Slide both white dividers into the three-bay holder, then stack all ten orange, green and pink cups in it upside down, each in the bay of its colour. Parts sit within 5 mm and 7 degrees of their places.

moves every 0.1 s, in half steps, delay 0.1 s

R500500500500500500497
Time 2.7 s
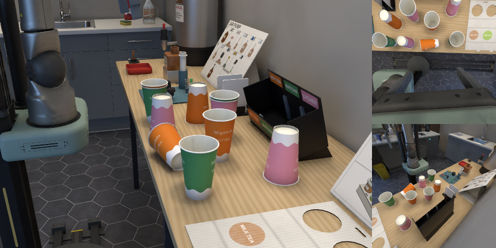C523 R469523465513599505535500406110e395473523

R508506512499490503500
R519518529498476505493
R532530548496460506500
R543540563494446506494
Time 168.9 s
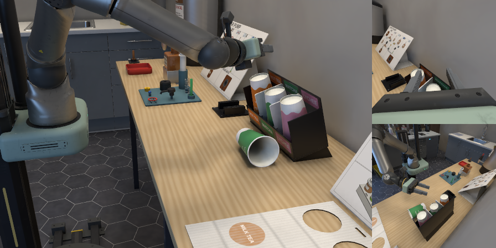C523 R554555512558512580580473446059e438511463

R539518520513492506500
R522506509504498501500
hold
hold
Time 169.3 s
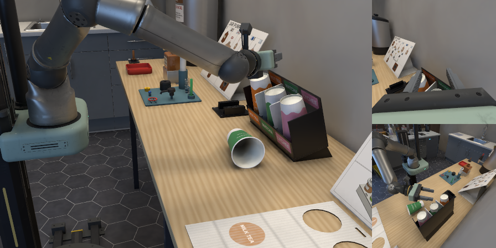C523 R560558514555508583582478447059e445516463

hold
hold
hold
hold
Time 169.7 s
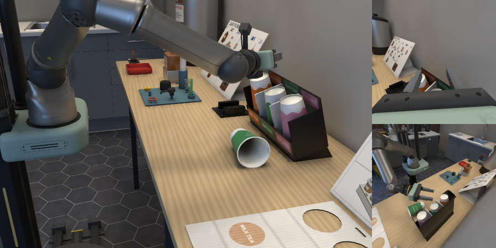C523 R560558514555508583582478447059e444516463

hold
hold
hold
hold
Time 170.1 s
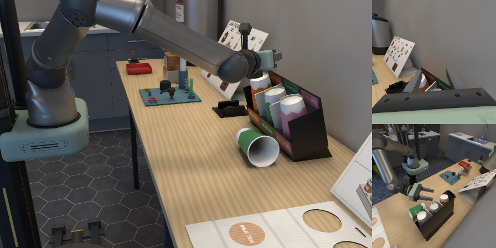C523 R560558514555508583582478447059e444516463

hold
hold
hold
hold
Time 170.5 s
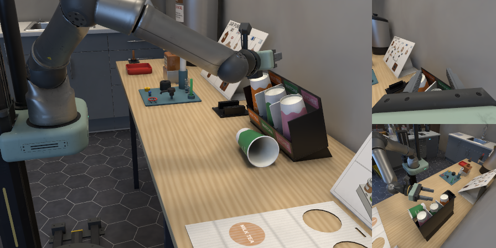C523 R560558514555508583582478447059e444516463

hold
R496506499493492511503
R489512498485484522508
R482518498475478532500
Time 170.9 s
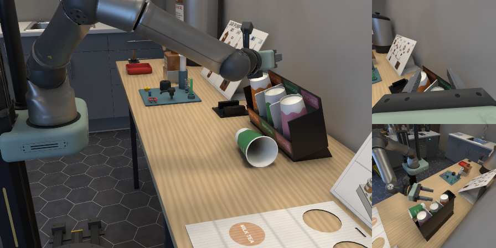C523 R558559514549518585587483454067e446514466

R475526496465472538505
R472528493459470540500
R473528488454472539505
R472530487449474535500
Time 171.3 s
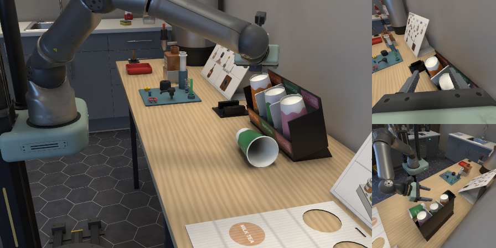C523 R552566512517558580598501478077e454510479

R472530487444476528506
R473528484442478522500
R474528481440480517505
R477530478437480507500
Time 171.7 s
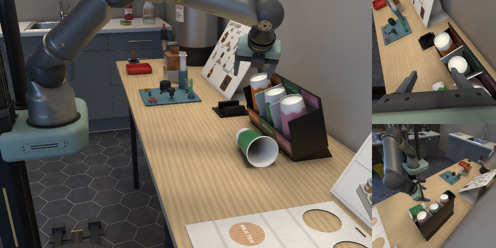C523 R547572508497585552599510490088e460508492

R477530478437480501504e492464556
R479534478438482492500
R483540476439482483500
R486550477441484476500
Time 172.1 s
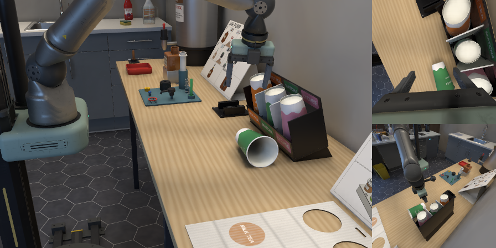C523 R542579503498600507600502500092e456498505

R488562477444484469500
R491574480450484460500
R492576484457484456500
R495564491470484462500
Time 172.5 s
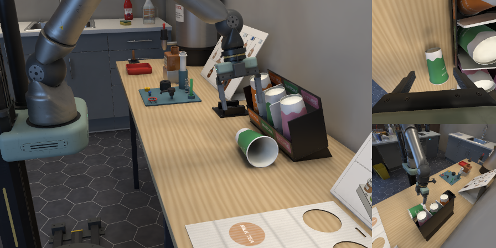C523 R540594498527592471596477515092e449491518

R495546498482488472500
R496526499493494486500
hold
hold
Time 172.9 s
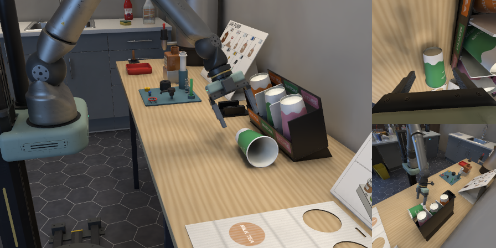C523 R540601498540585466591466523092e449490525

hold
R506480504496488501500
R513456508494476502497
R521432512492464503500e465480466
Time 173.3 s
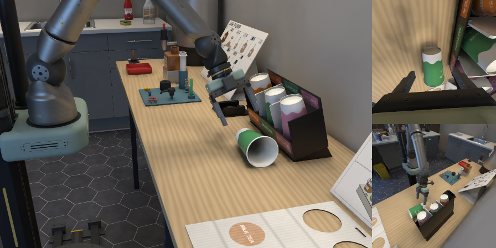C523 R542594499543584469588468535089e447489523

R527420516489456504500e461480461
R532422518486448503500
R535438522485442501494
R535458522485442501500
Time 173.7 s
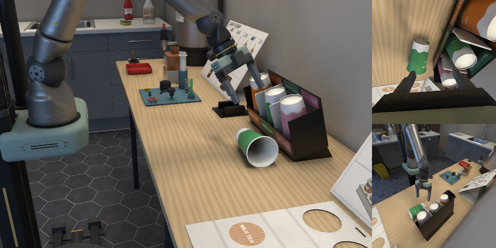C523 R549578503553582479566475571083e440485515

R535470522484442502496
R535482522483440500500
R535490522484440497496
R533496522484442497500
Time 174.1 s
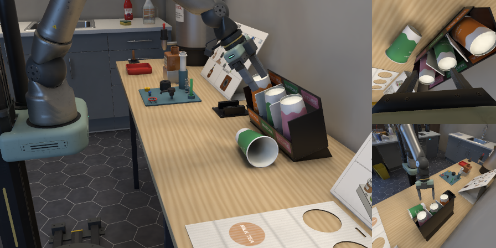C523 R556575508559581493533484593075e440487506

R533496522483442495500
R533502522483442495500e519534428
R531508521485446495500
R525514517489458493500
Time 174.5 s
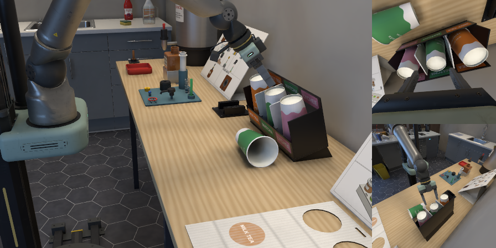C523 R563575513561579509490496599075e445494492

R515516514494470494500
R507510508497484497500
hold
hold
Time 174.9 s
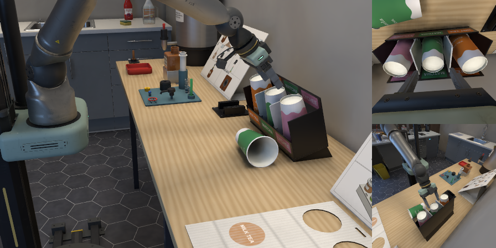C523 R565577515561577515476500597075e447498487

hold
R504514499500500500495
R509526501
R511532502
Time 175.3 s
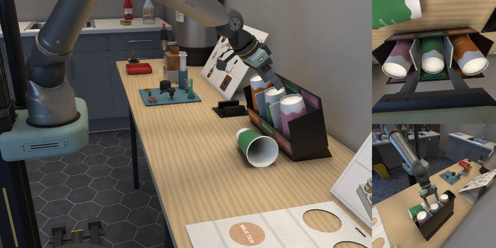C523 R566580515561577515476500597070e449500487

R509532501
R509530501
R507524502501500502500
R504514501
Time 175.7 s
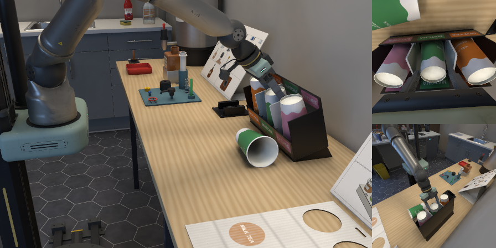C523 R568587515561578515476500597070e452503487

R502506499
hold
R500500500500500500490
hold
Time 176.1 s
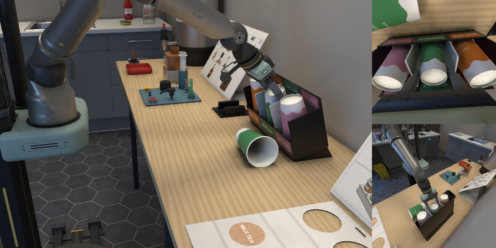C523 R568587515561578515476500597062e453503487

hold
hold
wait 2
R493484498
R489466498
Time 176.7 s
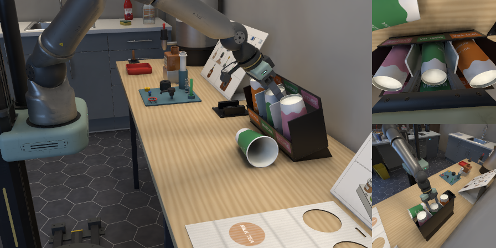C523 R568587515561578515476500597061e452502487

R486456496
R486454496
R489462498
R496480499
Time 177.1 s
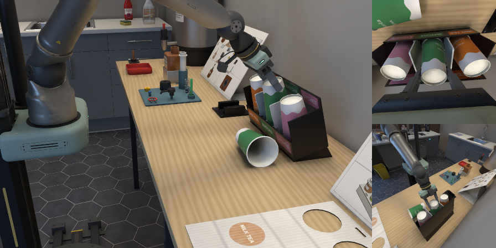C523 R565578514561578515476500597061e447498487

hold
R500500500
R497490499
R493476498
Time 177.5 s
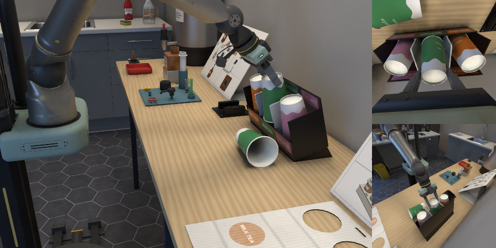C523 R565575514561578515476500597061e446498486

R490468497
R490464497
R493474498
hold
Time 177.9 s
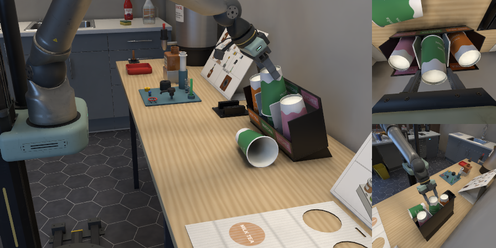C523 R563569514561578515476500597061e443495487

hold
R500500500
hold
R496488499
R489468498
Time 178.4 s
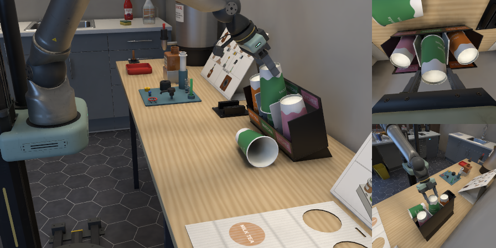C523 R562567513561578515476500597061e442495487

R483452495
R481442494
R482436498500502500500
R482434502
